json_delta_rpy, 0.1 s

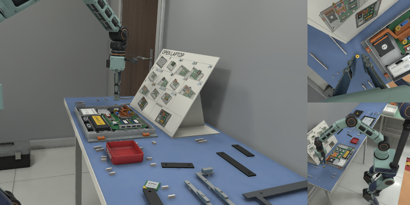R 615 68 51, 1 0 -100, -64 -77 -1, 22. Base. Camera -89 -987 329, 65 73 -23, 76 -65 7

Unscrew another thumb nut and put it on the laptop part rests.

{"arm": {"position": {"x": -2.7, "y": -8.9, "z": 5.2}, "rotation": {"roll": -0.1, "pitch": 0.0, "yaw": -10.0}}}
